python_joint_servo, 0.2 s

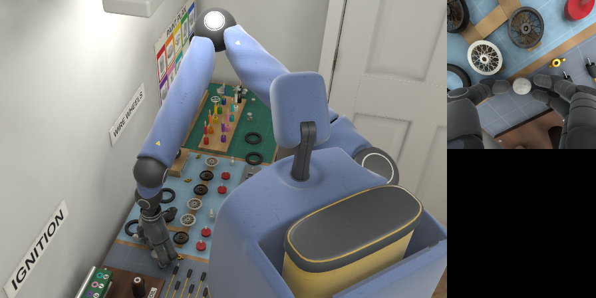R joints 118 -15 -109 123 -54 9 36, 366 249 -9, 0 0 -100, -98 -17 0, 40, tips 0 -32 159, 15 30 160, -15 31 160. Torso joints 560. Base. Camera -551 519 1249, 66 -36 -66, -47 -88 1
arm.servo_j([2.053, -0.264, -1.902, 2.145, -0.945, 0.161, 0.634])
arm.gripper.move(0.040)
arm.move_thumb(0.000, -0.032, 0.159)
arm.move_index(0.015, 0.030, 0.160)
arm.move_middle(-0.015, 0.031, 0.160)
torso.move(0.560)
base.move(0.000, 0.000, 0.000)

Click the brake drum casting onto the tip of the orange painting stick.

arm.servo_j([2.050, -0.266, -1.904, 2.144, -0.945, 0.158, 0.633])
arm.gripper.move(0.028)
arm.move_thumb(0.000, -0.024, 0.159)
arm.move_index(0.015, 0.022, 0.160)
arm.move_middle(-0.015, 0.023, 0.160)
